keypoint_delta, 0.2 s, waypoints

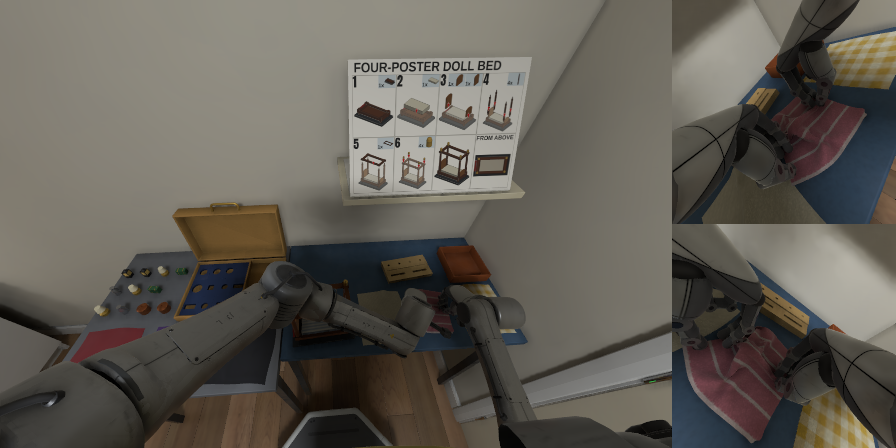R 377 768 347, -3 100 -2, -13 2 99, 0, tips 19 49 132, 25 61 135, 6 57 133, -11 47 60. L 260 768 331, 1 100 -2, -41 -1 -91, 16, tips 16 -34 134, 25 -67 135, 7 -66 135, -11 -43 72. Base. Head -4 45. Camera 784, 0 71 71, 100 0 0

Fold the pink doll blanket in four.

R500495500500500500500500500t501513494i498489496m500494497r500500500 L500503499497500496501500504t500500500i500500501m499499500r500500499 B500500500
